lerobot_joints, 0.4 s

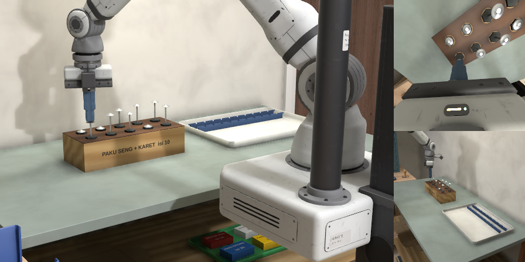R joints -26 39 90 -1 51 53, 590 256 130, 1 0 -100, -44 -90 0, 0. Torso joints 574. Base. Camera -813 948 506, 78 -56 -26, -58 -81 0
{"j1.pos": -26.0, "j2.pos": 38.6, "j3.pos": 90.3, "j4.pos": -0.5, "j5.pos": 51.0, "j6.pos": 52.6, "grip.pos": 0, "t1.pos": 574.3, "forward.pos": 0.0, "left.pos": 0.0, "turn_left.pos": 0.0}

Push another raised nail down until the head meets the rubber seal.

{"j1.pos": -25.9, "j2.pos": 41.1, "j3.pos": 90.4, "j4.pos": -0.5, "j5.pos": 49.3, "j6.pos": 52.6, "grip.pos": 0, "t1.pos": 572.9, "forward.pos": 0.2, "left.pos": 0.0, "turn_left.pos": 0.0}
